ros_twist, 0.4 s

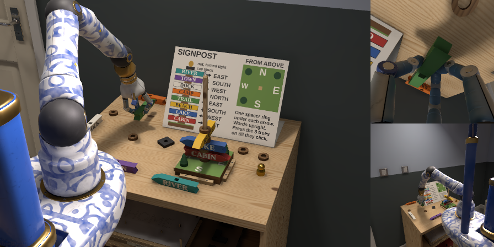R 639 110 831, 30 -5 -95, -1 100 -6, 16, tips 0 -23 146, 6 11 142, -5 11 142. Base. Camera -708 -616 1666, 80 32 -51, 37 -93 -2

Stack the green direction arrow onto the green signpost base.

twist: {linear: {x: -0.039, y: -0.087, z: 0.237}, angular: {x: 0.02, y: 0.05, z: -0.25}}
gripper: {position: 0.001}
thumb: {thumb_x: 0.000, thumb_y: 0.000, thumb_z: 0.000}
index: {index_x: 0.000, index_y: 0.000, index_z: 0.000}
middle: {middle_x: 0.000, middle_y: 0.000, middle_z: 0.000}
cmd_vel: {linear: {x: 0.000, y: 0.000}, angular: {z: 0.000}}
